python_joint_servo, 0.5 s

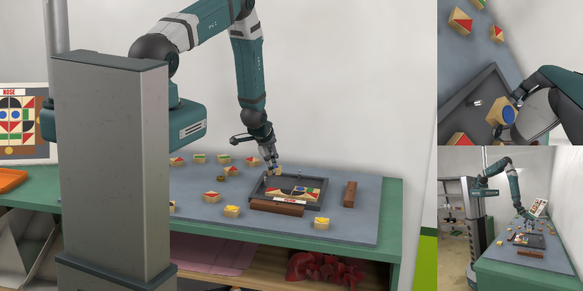R joints 5 66 102 -29 -30, 621 -53 95, 11 -31 -95, 95 31 0, 22, tips 14 21 124, 16 71 125, 7 45 63. Torso joints 869. Base. Camera -1081 -833 821, 82 47 -33, 51 -86 2
arm.servo_j([0.088, 1.156, 1.772, -0.506, -0.520])
arm.gripper.move(0.022)
arm.move_thumb(0.014, 0.021, 0.124)
arm.move_index(0.016, 0.071, 0.125)
arm.move_middle(0.007, 0.045, 0.063)
torso.move(0.869)
base.move(0.000, 0.000, 0.000)

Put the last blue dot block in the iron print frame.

arm.servo_j([0.152, 1.214, 1.670, -0.461, -0.524])
arm.gripper.move(0.007)
arm.move_thumb(0.015, 0.032, 0.122)
arm.move_index(0.017, 0.060, 0.123)
